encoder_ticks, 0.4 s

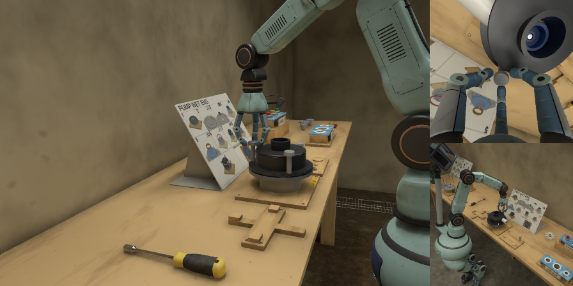R joints 19 7 107 4 56 -118, 399 -131 147, 0 1 -100, -12 99 1, 34, tips 0 -25 147, 22 13 147, -22 13 146. Torso joints 226. Base. Camera 86 792 372, 42 -88 -23, -91 -42 -4
2261,2131,3264,2098,2690,707,34,0,-25,147,22,13,147,-22,13,146,226,0,0,2048

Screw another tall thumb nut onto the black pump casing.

2260,2131,3265,2097,2689,728,22,0,-18,147,17,10,147,-18,11,146,226,0,0,2048
